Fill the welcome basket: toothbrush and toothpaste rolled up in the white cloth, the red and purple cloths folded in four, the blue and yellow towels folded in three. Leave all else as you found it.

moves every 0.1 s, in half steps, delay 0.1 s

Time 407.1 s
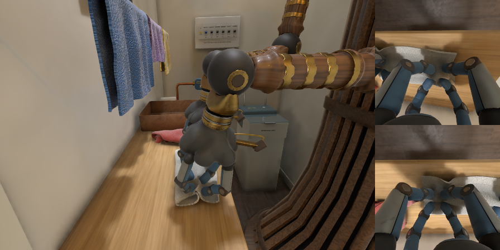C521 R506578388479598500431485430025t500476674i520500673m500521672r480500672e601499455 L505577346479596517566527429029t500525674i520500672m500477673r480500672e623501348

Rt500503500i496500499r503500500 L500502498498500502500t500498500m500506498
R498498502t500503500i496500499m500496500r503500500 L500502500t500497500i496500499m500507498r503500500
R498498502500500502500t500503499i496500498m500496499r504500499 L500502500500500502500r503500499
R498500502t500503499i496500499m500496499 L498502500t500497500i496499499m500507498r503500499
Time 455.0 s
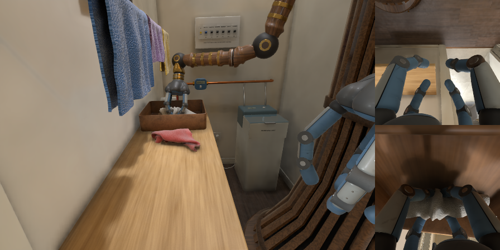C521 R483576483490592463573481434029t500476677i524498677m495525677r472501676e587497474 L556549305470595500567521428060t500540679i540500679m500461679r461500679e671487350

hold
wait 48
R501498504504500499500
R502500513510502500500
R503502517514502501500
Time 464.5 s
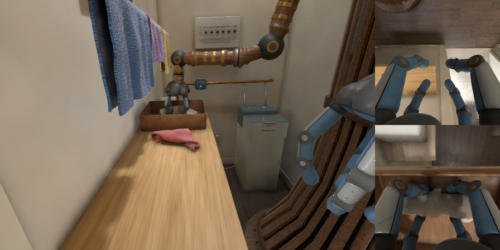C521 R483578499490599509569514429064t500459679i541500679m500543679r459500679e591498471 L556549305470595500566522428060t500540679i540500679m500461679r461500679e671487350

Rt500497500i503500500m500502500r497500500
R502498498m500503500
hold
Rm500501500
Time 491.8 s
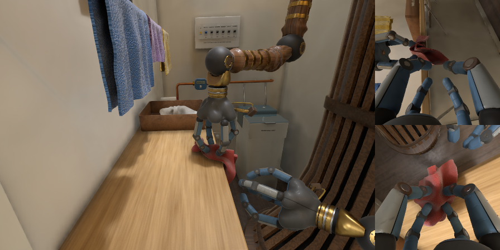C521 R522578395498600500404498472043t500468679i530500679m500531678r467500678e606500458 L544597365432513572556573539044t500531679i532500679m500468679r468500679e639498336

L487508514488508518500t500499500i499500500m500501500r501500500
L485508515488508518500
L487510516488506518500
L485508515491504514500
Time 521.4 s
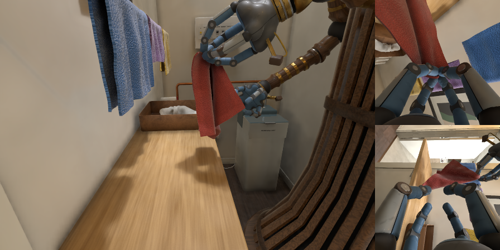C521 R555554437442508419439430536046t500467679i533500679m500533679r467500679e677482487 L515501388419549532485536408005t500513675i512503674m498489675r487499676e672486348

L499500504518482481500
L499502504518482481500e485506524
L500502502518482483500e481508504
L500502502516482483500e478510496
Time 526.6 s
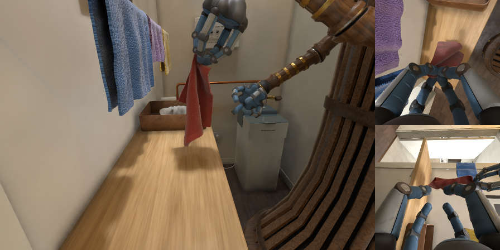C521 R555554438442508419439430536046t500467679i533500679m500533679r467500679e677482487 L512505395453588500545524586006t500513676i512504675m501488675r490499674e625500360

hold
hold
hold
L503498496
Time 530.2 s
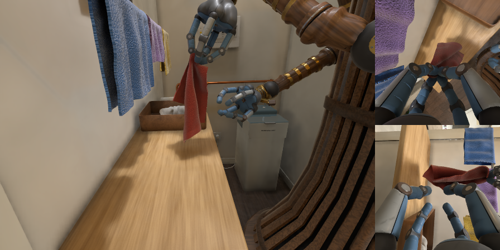C521 R534553429415511449457430557045t500468679i533500679m500532679r468500679e678484466 L510505408455588486517524596006t500513676i512504675m501488675r490499674e597500350

R486498491500510500500 L499494516502492500500e490498518
R493498494500508500500 L498496510e500498520
R493498494500506500500 L500498508500496502500e506498520
R491498494500506498500 L501498506500494502500e506500520
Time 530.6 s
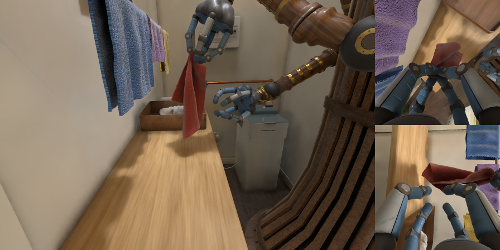C521 R532553428412511453460430559045t500468679i533500679m500532679r468500679e678484461 L509505410455588485513524596006t500513676i512504675m501488675r490499674e596499354

R491498492500506498500 L503500505e507500518
R493498493502506500500 L504502503500496500500e507500514
Re499500506 Le504498509
Re499502526
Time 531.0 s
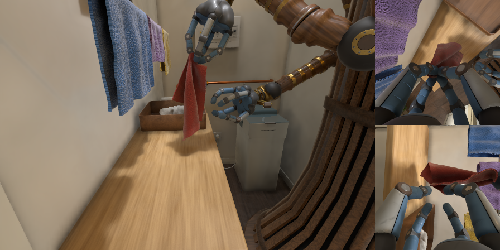C521 R530553428410512457462429560045t500468679i533500679m500533679r468500679e677484459 L509505411456588483510524597006t500513676i512504675m501488675r490499674e597499357

Re500502529
Ri499500500m500499500e499502524 L502498500
R496498497500502500500 L500498502500498500500e500498508
R491498494500506500500 L499498504500496500500e501498516
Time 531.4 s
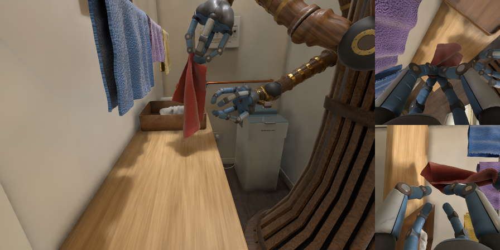C521 R529552428410512457462430560044t500468679i532500679m500532679r468500679e677484464 L509505411456588483510524597006t500513676i512504675m501488675r490499674e597499358

R491498492500506500500 L501498506500496502500e502498519
R491498492500506500500 L501498506500494502500e504498519
R489496492500508500500 L502498509500494500500e506498522
R487498493500510500500 L502500509500494500500e505498524
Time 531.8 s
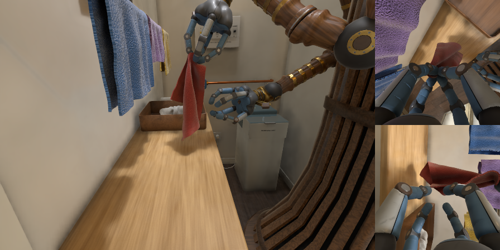C521 R526552426408512462465430562044t500468679i532500679m500532679r468500679e676484459 L508505413457588481505524597006t500513676i512504675m501488675r490499674e598499362

R489498494500508500500 L502500509500494500500e506498522
R495498495
hold
hold
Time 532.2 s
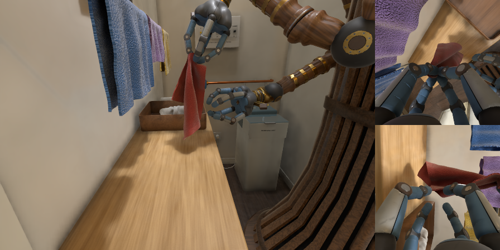C521 R525552426407512466468430563044t500468679i532500679m500532679r468500679e676485455 L508505414457588480503524597006t500513676i512504675m501488675r490499674e599498365

hold
hold
hold
hold
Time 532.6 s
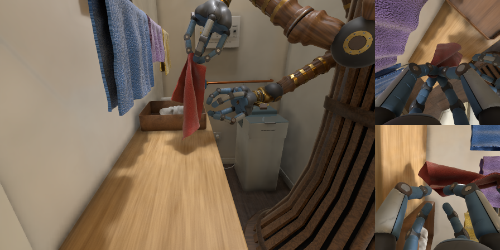C521 R525552426407512466468430563044t500468679i532500679m500532679r468500679e676485455 L508505414457588480503524597006t500513676i512504675m501488675r490499674e599498365

R504498499
hold
hold
hold
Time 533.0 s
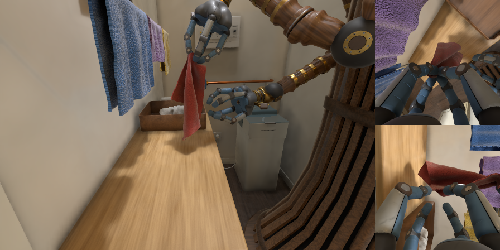C521 R525552426407512466468430563044t500468679i532500679m500532679r468500679e676484455 L508505414457588480503524597006t500513676i512504675m501488675r490499674e599498365

hold
hold
hold
hold
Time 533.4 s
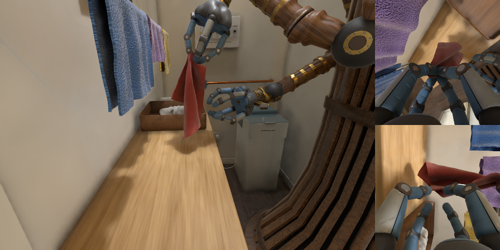C521 R525552426407512466468430563044t500468679i532500679m500532679r468500679e676484455 L508505414457588480503524597006t500513676i512504675m501488675r490499674e599498365

hold
hold
hold
hold
hold
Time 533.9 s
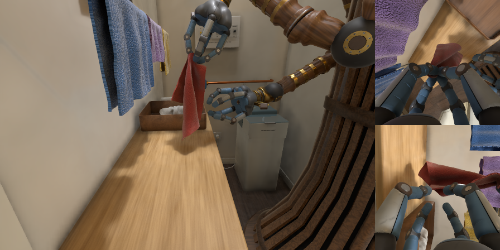C521 R525552426407512466468430563044t500468679i532500679m500532679r468500679e676484455 L508505414457588480503524597006t500513676i512504675m501488675r490499674e599498365

hold
hold
hold
hold
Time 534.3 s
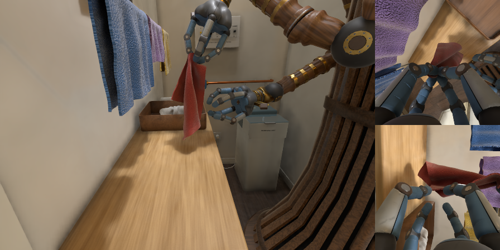C521 R525552426407512466468430563044t500468679i532500679m500532679r468500679e676484455 L508505414457588480503524597006t500513676i512504675m501488675r490499674e599498365

hold
hold
Re500500510
Re500502520
Re500502522
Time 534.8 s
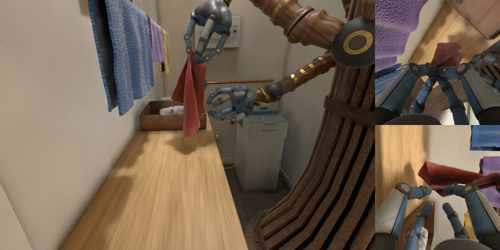C521 R525552426407512466468430563044t500468679i532500679m500532679r468500679e676485457 L508505414457588480503524597006t500513676i512504675m501488675r490499674e599498365

Rt500501500r501500500e498502522
R497500495
R492500490500502500500t500501500i499500500m500499500
R484500487500504500500r501500500e489506484
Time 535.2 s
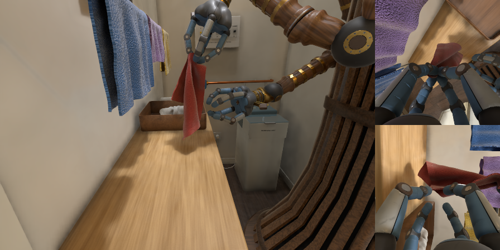C521 R524552425407512466468430564043t500469679i532500679m500531679r469500679e675485459 L508505415457588480503524597006t500513676i512504675m501488675r490499674e599498365

R481502484500506502500e485508483
R488500489e487508495
R497498495e496504511
Re498502520
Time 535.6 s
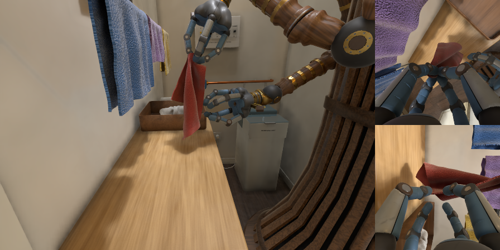C521 R521553423406511469470430565042t500469679i531500679m500531679r469500679e673487458 L508505414457588480503524597006t500513676i512504675m501488675r490499674e599498365

Rt500501500e496502520
R493500494500502500500i499500500m500499500r501500500
R484502491500504500500t500502500i498500500m500498500r502500500
R480502490502504502500t500503499i496500499m500496499r504500499
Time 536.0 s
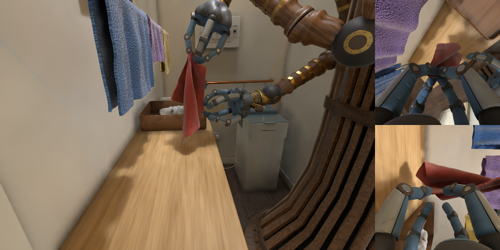C521 R519553422405511470471430565040t500470679i530500679m500530679r470500679e671487458 L508505415457588480503524597006t500513676i512504675m501488675r490499674e599498365

R480500490500504502500t500502500i498500500m500499500r501500500
R479500492t500502499i497500499m500498499r502500499e482510496
R481500492500502502500t500505498i493500497m500493497r507500497e481512504
R483500494t500499500i501500500m500501500r499500500e482510500
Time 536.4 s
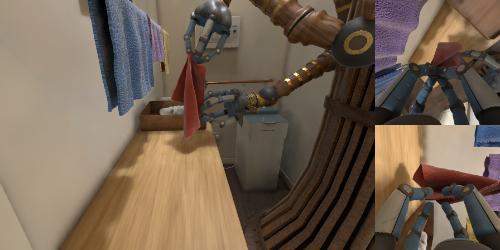C521 R514553420404509472474430566033t500474678i526500678m500526677r474500677e667490456 L508505414457588480503524597006t500513676i512504675m501488675r490499674e599498365

R482500496500502500500t500502499i497500499m500497499r503500499e484508499 L502498500
R487500495500502500500t500499501i502500502m500502502r497500502e487506504
R493498496i501500501m500501501r499500501e491504504
R498498498t500504499i494500498m500494498r506500498e495502503
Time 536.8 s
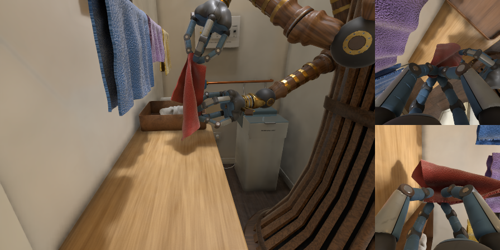C521 R510553420404509473475430566033t500474678i526500678m500526678r474500678e664491457 L508505415457588480503524597006t500513676i512504675m501488675r490499674e599498365

Rt500501501i499500501m500498501r502500501e498502502
Rt500503499i495500498m500495498r504500498
Rt500499501i502500501m500502501r498500501
Ri501500500m500501500r499500500
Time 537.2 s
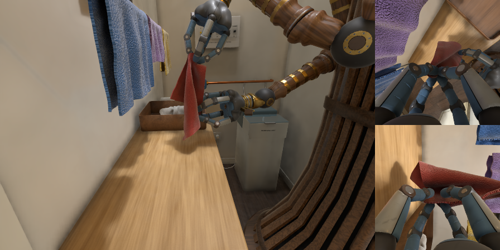C521 R510553420404509473475430566026t500477678i522500677m500522677r477500677e664491457 L508505415457588480503524597006t500513676i512504675m501488675r490499674e599498365

Rt500504498i495500498m500495498r505500498
Rt500502500i499500501m500499501r502500501
Rt500503499i497500499m500497499r502500499
Rt500498502i502500502m500503502r497500502
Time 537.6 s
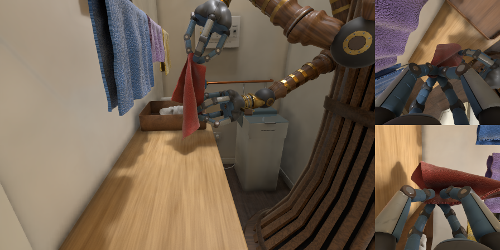C521 R510553420404509473475430566023t500479678i521500678m500521677r479500677e664491457 L508505415457588480503524597006t500513676i512504675m501488675r490499674e599498365

Rt500499500i499500500m500500501r500500501
R500498500t500503499i495500498m500495498r505500498
Rt500503501i498500501m500497501r502500501
Rt500501500i498500499m500498499r502500499
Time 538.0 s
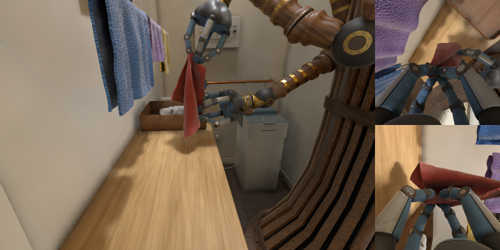C521 R510553420404509473475430566019t500480678i518500677m500519677r481500677e664491457 L508505415457588480503524597006t500513676i512504675m501488675r490499674e599498365

R502500500t500505497i492500496m500492496r508500496
Rt500501500i501500500m500501500r499500500
Rt500504499i496500499m500496499r504500499
Rt500507497i491501495m501491495r508500496
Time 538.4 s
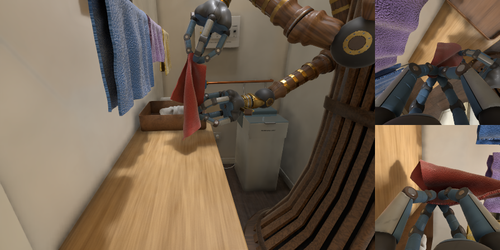C521 R510553420404509473475430566013t500484677i516499676m499516677r484500676e664491457 L508505415457588480503524597006t500513676i512504675m501488675r490499674e599498365

Rt500510495i486500493m500486493r513500493
Rm501487493
Rm502489494r511499494
R502498500
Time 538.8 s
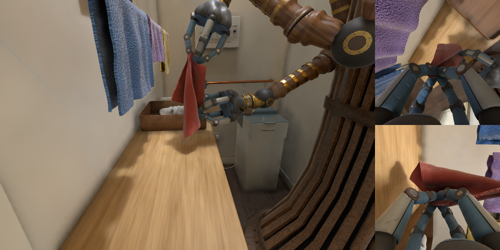C521 R510553420404509473475430566007t500486676i512497675m497512675r486502675e664491457 L508505415457588480503524597006t500513676i512504675m501488675r490499674e599498365

Rr511498494
hold
hold
hold
Rt500507496
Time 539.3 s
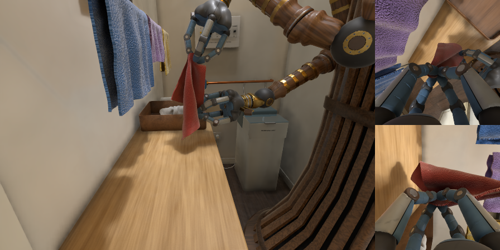C521 R510553421404509473475430566007t500486676i512497675m497512675r486502675e664491457 L508505415457588480503524597006t500513676i512504675m501488675r490499674e599498365

hold
hold
Ri490503494
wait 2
R502498498500496500500 L503498495502498500500
R504498501500490500500e496502528 L506498491506498499500
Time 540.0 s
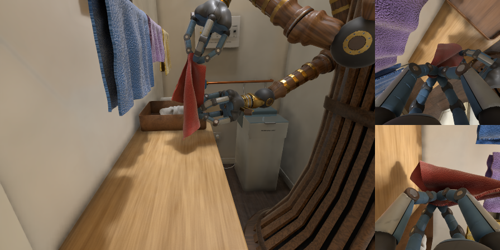C521 R510553420404509472474430566007t500486676i512497675m497512675r486502675e664491458 L508505414457588480502523597006t500513676i512504675m501488675r490499674e599498365

R504496501502486500500e494504540 L506498489506498499500
R502496500502484498500e492504549 L506498489506496499500
R502494500500482498500e489504553 L506500489508496500500
R504494501500480498500e487504553 L507500487508496500500
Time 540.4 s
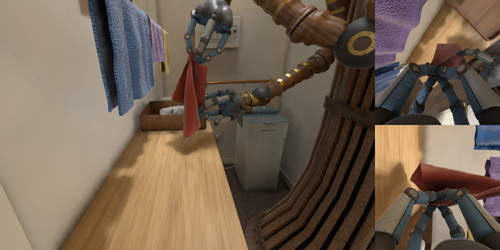C521 R510553420408510463467429562007t500486676i512497675m497512675r486502675e662492468 L509505413458589484501518598006t500513676i512504675m501488675r490500674e601499362

R506496499500480498500 L507498483508496500500
R506494499500478500500e481504551 L507498483508496500500
R504492501502476500500 L509500484510496500500
R504492501502476498500r511498494 L510498482510496500500
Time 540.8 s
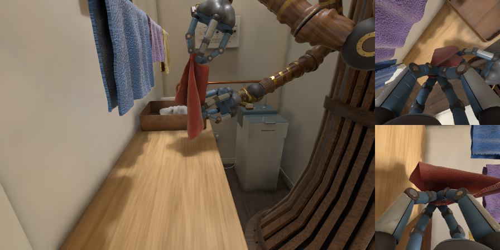C521 R511552420415511448457430556006t500486676i512497675m497512675r486502675e658493480 L510505410459591488498512599006t500513676i512504675m501488675r490500674e603500359

R506492499500476498500m503490495 L510498480511494498500
R506492499500474498500 L510500480511494498500
R508492500502474498500 L512500480513496498500
R508490500503474496500 L511500478515496499500
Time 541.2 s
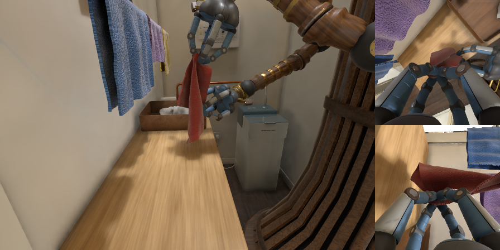C521 R513550420429513431444430544006t500486676i512496675m497511675r486502675e652492494 L513505406461592496494502600005t500513676i512504675m501488675r490500674e606500354

R508490500505474497500 L511500476515494499500
R508490500505474497500e463494552 L513500474515494497500
R510488500507474495500 L516502473515494495500
R513486498509476494500 L516500473517494495500
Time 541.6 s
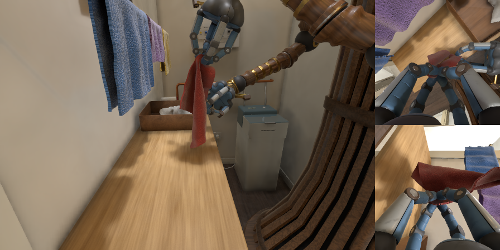C521 R515548420444518419434430529006t500486677i513496675m497511674r486501675e644491505 L515506401463593505489491599005t500513676i512504675m501488675r491500674e610501349

R513486498509476494500i489504494 L518504471519494496500
R515484497512476492500 L518508469521494496500
R519482498514478493500 L519510465522494494500
R519482498516480493500e465478554 L522512464522494494500
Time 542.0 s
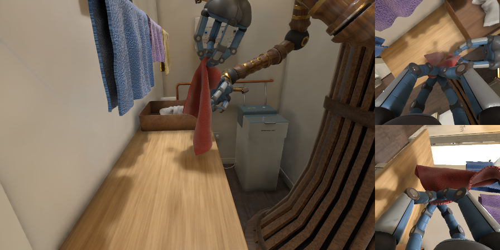C521 R518546419459527413427433513006t500485677i513496676m497511674r486501675e637488516 L518507396465593516485478596005t500512676i512504675m500488675r491500674e618501341

R519480498518482493500e462474558 L521514466524494495500
R521478496518482491500 L521516466524494493500
R521480496520484492500 L522516464524494493500
R521480496522486494500 L523516466524496493500
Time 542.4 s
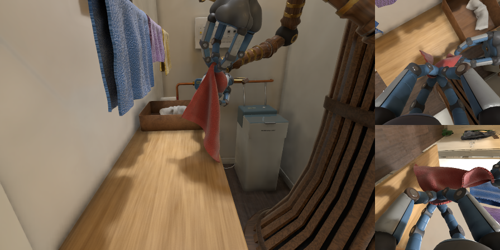C521 R523542419473541413423437494006t500485677i513496676m497511674r486501675e629482528 L522510389469590530479463590005t500512676i512504675m500488675r491499674e629500334

R521480496522486494500 L523518468522494492500
R521482496523488497500r511499494 L521518467522494492500
R522484494525490497500 L518518469522496492500e538490481
R518484493525492497500 L519518475520496492500
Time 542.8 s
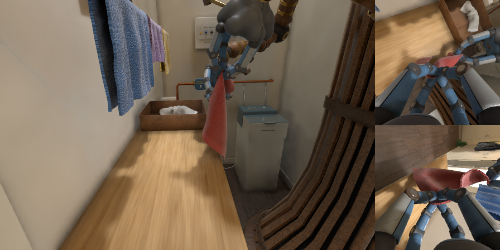C521 R528539419483557420422443476006t500485677i513496676m497511674r486501675e622478534 L527514382473586544472449582005t500513676i512504675m500488675r491499674e639498330

R515486495525492499500e469492510 L517518477518494491500
R515488495526494501500e470496506 L515518478518494491500
R515488495526496503500m503491495 L516518481516496493500
R516488493526496503500 L516518481514496493500
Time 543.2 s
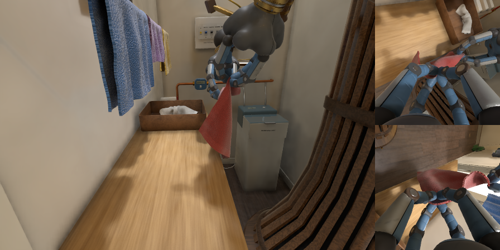C521 R531537418487572432423449461006t500485677i513496676m497511674r486501675e616477536 L530518378477580555466440572005t500513676i512504675m500488675r491499674e645496328

R516488491525498505500 L514516480514496493500
R514490491525498505500 L514518482514498493500
R514490491525498505500 L514518482511496494500
R514490491525498507500 L513518484509496494500
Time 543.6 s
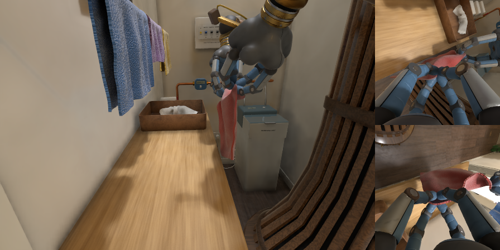C521 R534535417485584449426456449006t500485677i513496676m497511674r486501675e612480532 L533523374480575563460435564005t500513676i512504675m500488675r491499674e649495328

R514492493525500509500e489522465 L513516486509498494500
R512492490525500507500e502534449 L511516486509498494500
R512492490525500507500e508538438 L511516488509496494500
R512494490525500507500e508536440 L511516488507496493500
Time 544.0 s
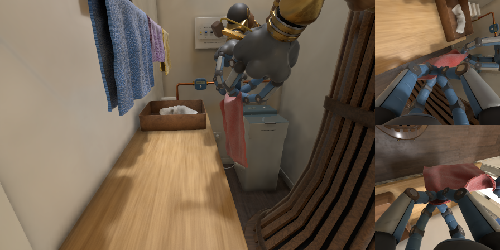C521 R536533416481591463428461442006t500485677i513497676m497511674r486501675e612486523 L535526372482571567456433559005t500513676i512504675m500488675r491499674e651494329

R512494490523500507500e500528449 L510516490507498495500
R512494490521500506500e500526449 L510516490507498495500
R510496492521500506500e505526446 L510516492507498493500
R509496494519500506500e500522451 L509516494507498495500
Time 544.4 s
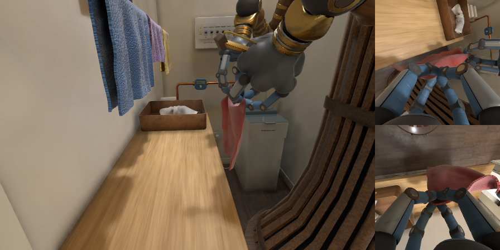C521 R538532415476595478430467437006t500485677i513497676m497511675r486501675e613491512 L537530369483568571451432554005t500513676i512504675m500488675r491499674e652494329

R510496492519500506500e496518458 L507514495507498495500
R508498491517500506500i488503493e499516457 L507512495505498495500
R507498493515500505500e502516460 L507510495505498497500
R507498495515500505500e502514462 L507510495505498497500
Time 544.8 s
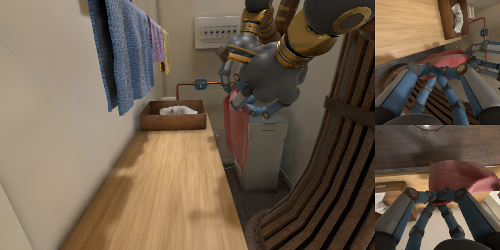C521 R539532414472595491431473433006t500485677i513497676m497511675r486501675e612495503 L538533368485565574448431550005t500513676i512504675m500488675r491499674e652494329

R507498495514500503500 L505510497505498497500
R505496495512500502500e502510468 L504508499505498497500
L504506499
hold
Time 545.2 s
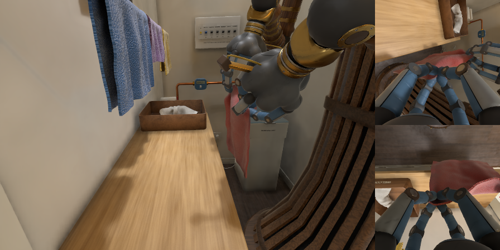C521 R539531413469595500432478430006t500485677i513497676m497511675r486501675e613497497 L539535368485563576446430547005t500513676i512504675m500488675r491499674e652494330

hold
L502498502
hold
hold
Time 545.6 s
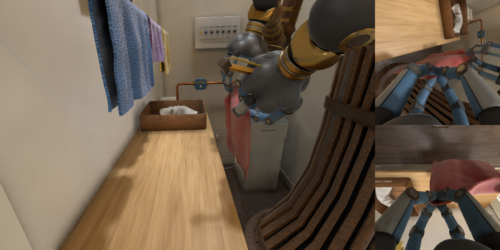C521 R539531413469595500432478430006t500485677i513497676m497511675r486501675e613497497 L539535368485563576446430547005t500513676i512504675m500488675r491499674e652494330

L502498502
R502500502 L501498504
hold
hold
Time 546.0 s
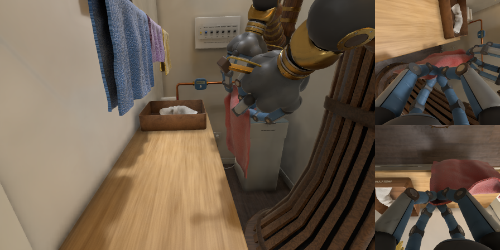C521 R539532413469595500432478430006t500485677i513497676m497511675r486501675e613497497 L539535368485563576446430547005t500513676i512504675m500488675r491499674e652494330

hold
hold
hold
hold
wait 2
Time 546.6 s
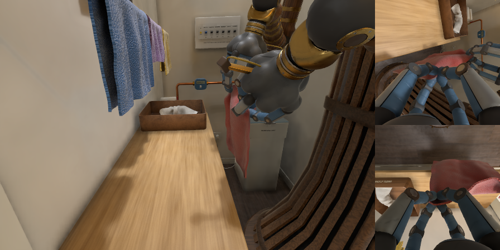C521 R539532413469595500432478430006t500485677i513497676m497511675r486501675e613497497 L539535368485563576446430547005t500513676i512504675m500488675r491499674e652494330

hold
hold
R502506500 L502506498
R500512502500500498500 L501514496
R496516501501500496500 L497520495502500502500
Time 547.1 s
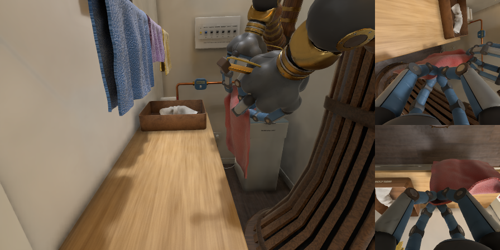C521 R539533413470595500432479430006t500485677i513497676m497511675r486501675e613497497 L539536368485563576446430547005t500513676i512504675m500488675r491499674e652494330

R492518500501500496500 L493522494
R492520500 L491524494
R489520502499500496500 L489522494
R487518502 L489520496
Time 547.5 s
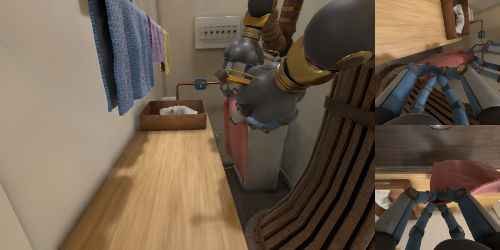C521 R537537413472596501431481430006t500485677i513497676m497511675r486501675e613497495 L537542366485562577446429546005t500513676i512504675m500488675r491499674e650495331

R487516502500500498500 L486518499498500502500
R482512500500500498500 L482514500
R475508501 L475508501
R467506501 L467506501500498500500
